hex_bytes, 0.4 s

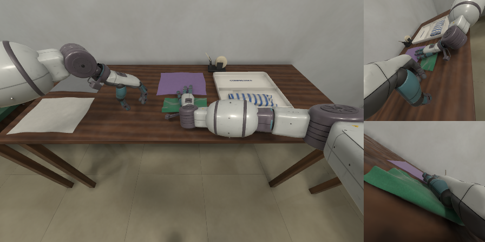R 28 575 612, 3 89 46, 9 -46 88, 35, tips 73 128 92, 38 177 119, 6 190 126. L -210 418 474, 0 100 0, -76 0 -64, 50, tips 21 -23 153, 30 -93 154, 6 -93 155. Base. Head 0 49. Camera 1321, 0 75 66, 100 0 0

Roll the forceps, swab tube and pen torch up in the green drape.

8007F3818800800800B48800800800800800800800800800800800800800800800936800800800800800800800800800800800800800800
